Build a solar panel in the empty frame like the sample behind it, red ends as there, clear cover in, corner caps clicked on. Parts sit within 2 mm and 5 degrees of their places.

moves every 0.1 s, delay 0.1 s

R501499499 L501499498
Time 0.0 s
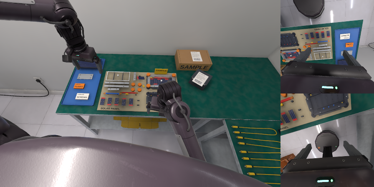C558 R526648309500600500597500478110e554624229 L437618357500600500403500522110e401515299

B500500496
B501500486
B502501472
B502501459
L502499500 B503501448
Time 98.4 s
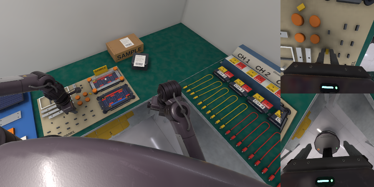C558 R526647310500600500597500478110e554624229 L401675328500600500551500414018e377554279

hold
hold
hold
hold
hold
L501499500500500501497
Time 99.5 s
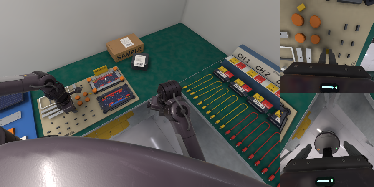C558 R526647310500600500597500478110e554624229 L401675328499600500551500414009e377555279

L507483503501500500500
L515480507502500501500
L527486514504500502500e506498515
L539495521505500503500e514501530
L547498526505500504500e520504539
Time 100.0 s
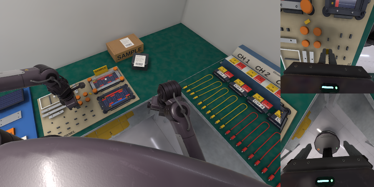C558 R526648310500600500597500478110e554625230 L410668333498600504551505414009e378554280

L551498528506500504500e525504542
L548498526506500504500
L541499521506500504500
L530499515
L519500509502500501500
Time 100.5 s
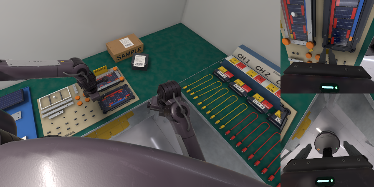C558 R526648309500600500597500478110e554624229 L435668346490598514551517415009e391556300

L508503504502500501500
L502505500
L501503499
L501501499
hold
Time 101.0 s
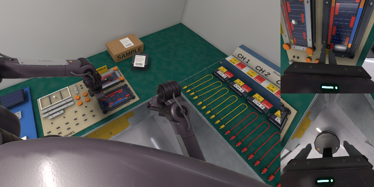C558 R526648309500600500597500478110e554624229 L438670349489598516550519416009e395558304

hold
hold
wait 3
L503505500
L505510502
L504510501500501500500
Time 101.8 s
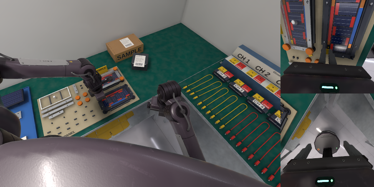C558 R526648310500600500597500478110e554624229 L439671349490598516550519416009e396558305

L502507500
L501504499
hold
L500500498
L499500498
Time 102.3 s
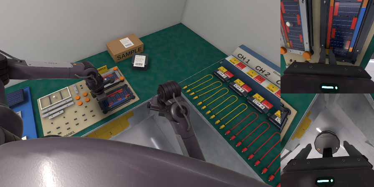C558 R526648309500600500597500478110e554624229 L440675349490598516550519415009e398560306

hold
hold
hold
L500499499500500500505
hold
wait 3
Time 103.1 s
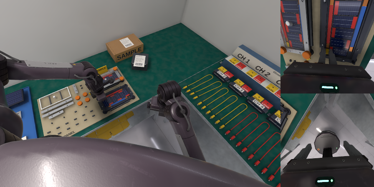C558 R526648309500600500597500478110e554624229 L439675349490598516550519415014e397560306

hold
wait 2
L502495498
L502490497
L501488497
L500489498500499500507
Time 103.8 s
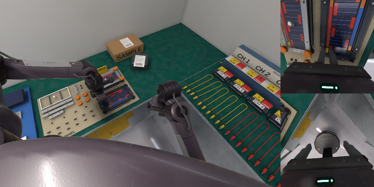C558 R526648309500600500597500478110e554624229 L439673349490598516550519415014e397559305

L499487500500495499500
L497485501500489498500
L494490502500480496500
L491496503501472495500
L488499505501465494500
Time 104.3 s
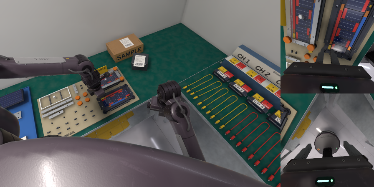C558 R526648309500600500597500478110e554624229 L437667350491599514569516430021e394557303

L486499505500461493500
L486499505500460494500
L486499505500460494500e499500499
L487499505500459495500
L487498506500459495500
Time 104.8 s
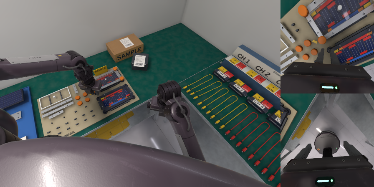C558 R526648309500600500597500478110e554624229 L429667353494599508600506497021e391558300

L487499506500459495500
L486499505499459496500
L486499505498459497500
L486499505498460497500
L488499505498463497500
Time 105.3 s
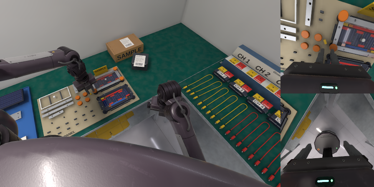C558 R526648309500600500597500478110e554624229 L421667357498600503572500569021e391561299

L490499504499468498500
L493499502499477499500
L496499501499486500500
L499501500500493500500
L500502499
